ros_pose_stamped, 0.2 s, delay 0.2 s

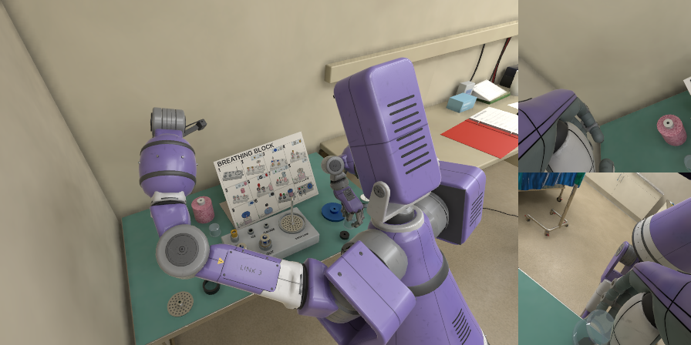R 287 -219 96, 1 -1 -100, -99 16 -1, 37, tips 15 20 124, 24 72 125, 6 71 125, -10 42 58. L 599 263 423, 0 0 -100, -100 0 0, 12, tips 17 -28 106, 17 -66 108, 6 -43 74, -10 -41 66. Base. Camera -94 483 910, 63 -48 -61, -65 -76 -7
right_pose: {position: {x: 0.2871, y: -0.2188, z: 0.0960}, orientation: {x: 0.648, y: -0.762, z: 0.005, w: 0.001}}
right_gripper: {position: 0.0368}
right_thumb: {thumb_x: 0.0149, thumb_y: 0.0199, thumb_z: 0.1244}
right_index: {index_x: 0.0236, index_y: 0.0720, index_z: 0.1253}
right_middle: {middle_x: 0.0062, middle_y: 0.0714, middle_z: 0.1248}
right_ring: {ring_x: -0.0100, ring_y: 0.0415, ring_z: 0.0577}
left_pose: {position: {x: 0.5991, y: 0.2629, z: 0.4231}, orientation: {x: -0.706, y: 0.709, z: -0.002, w: 0.001}}
left_gripper: {position: 0.0123}
left_thumb: {thumb_x: 0.0174, thumb_y: -0.0275, thumb_z: 0.1061}
left_index: {index_x: 0.0172, index_y: -0.0665, index_z: 0.1082}
left_middle: {middle_x: 0.0064, middle_y: -0.0432, middle_z: 0.0741}
left_ring: {ring_x: -0.0100, ring_y: -0.0405, ring_z: 0.0656}
base: {forward: 0.0000, left: 0.0000, turn_left: 0.000}

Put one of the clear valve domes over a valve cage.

right_pose: {position: {x: 0.3108, y: -0.1210, z: 0.1206}, orientation: {x: 0.532, y: -0.847, z: 0.000, w: 0.004}}
right_gripper: {position: 0.0218}
right_thumb: {thumb_x: 0.0159, thumb_y: 0.0319, thumb_z: 0.1224}
right_index: {index_x: 0.0226, index_y: 0.0650, index_z: 0.1243}
right_middle: {middle_x: 0.0062, middle_y: 0.0664, middle_z: 0.1238}
right_ring: {ring_x: -0.0100, ring_y: 0.0425, ring_z: 0.0557}
left_pose: {position: {x: 0.5991, y: 0.2627, z: 0.4229}, orientation: {x: -0.706, y: 0.709, z: -0.002, w: 0.001}}
left_thumb: {thumb_x: 0.0171, thumb_y: -0.0270, thumb_z: 0.1065}
left_index: {index_x: 0.0177, index_y: -0.0658, index_z: 0.1081}
left_middle: {middle_x: 0.0064, middle_y: -0.0433, middle_z: 0.0743}
left_ring: {ring_x: -0.0100, ring_y: -0.0404, ring_z: 0.0651}
